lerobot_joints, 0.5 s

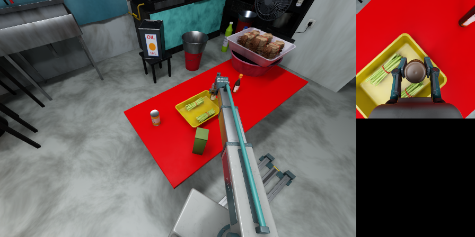R joints -25 83 191 139 0 -51 0, 865 388 143, 47 23 -85, 43 -90 0, 41. Torso joints 395. Base. Camera 18 207 926, 51 30 -81, 51 -86 0
{"j1.pos": -25.5, "j2.pos": 82.8, "j3.pos": 190.7, "j4.pos": 139.3, "j5.pos": 0.0, "j6.pos": -51.3, "j7.pos": 0.0, "grip.pos": 43, "t1.pos": 395.2, "forward.pos": 0.0, "left.pos": 0.0, "turn_left.pos": 0.0}

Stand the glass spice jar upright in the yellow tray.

{"j1.pos": -25.8, "j2.pos": 81.5, "j3.pos": 188.4, "j4.pos": 137.3, "j5.pos": 0.0, "j6.pos": -50.1, "j7.pos": 0.2, "grip.pos": 34, "t1.pos": 395.2, "forward.pos": -0.1, "left.pos": 0.0, "turn_left.pos": 0.0}
